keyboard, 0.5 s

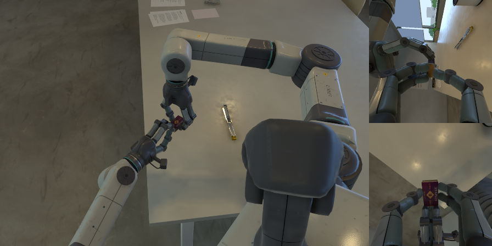R -17 699 646, 0 100 0, 79 0 -61, 27, tips 0 -22 146, 12 21 146, -12 21 146. L -37 707 622, 62 0 79, 0 100 0, 5, tips 0 13 129, 12 -10 131, -12 -10 131. Camera 905, 0 74 67, 100 -1 0

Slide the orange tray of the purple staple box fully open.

R> x15 L> a7 s9 x5
